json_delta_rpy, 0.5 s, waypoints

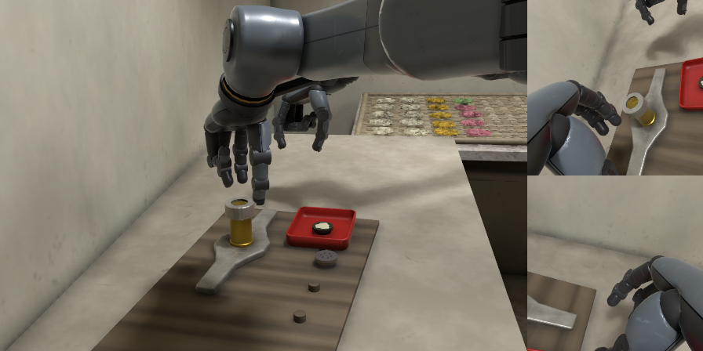R 655 -31 936, -5 33 -94, 100 3 -4, 30, tips 17 14 123, 26 78 125, 6 44 75, -13 40 66. L 589 247 964, -1 0 -100, -83 56 1, 62, tips 17 -7 123, 27 -86 125, 6 -86 124, -13 -40 66. Base. Camera 193 833 1230, 50 -80 -34, -85 -52 -4

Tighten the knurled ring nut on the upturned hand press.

{"done": true}
